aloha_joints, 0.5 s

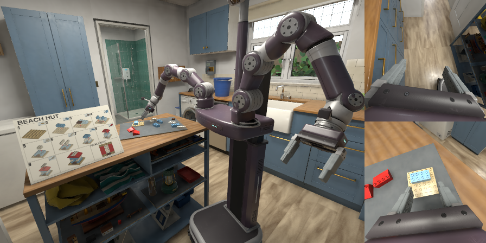R joints 66 53 12 80 78 31 60, 388 -658 71, 62 -17 -76, -26 -97 1, 64. L joints 100 13 26 112 57 52 35, 156 514 183, 67 3 -74, 1 -100 -3, 94. Torso joints 769. Base. Camera 623 759 464, -37 -88 -31, -91 40 -4
[1.737, 0.223, 0.457, 1.954, 0.994, 0.915, 0.606, 1.00, 1.158, 0.922, 0.215, 1.389, 1.365, 0.538, 1.043, 0.68, 0.769, 0.000, 0.000, 0.000]

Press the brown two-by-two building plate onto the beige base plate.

[1.737, 0.201, 0.507, 1.922, 0.992, 0.917, 0.610, 1.00, 1.402, 0.785, 0.281, 1.619, 1.462, 0.604, 0.748, 0.51, 0.771, 0.000, 0.000, 0.000]
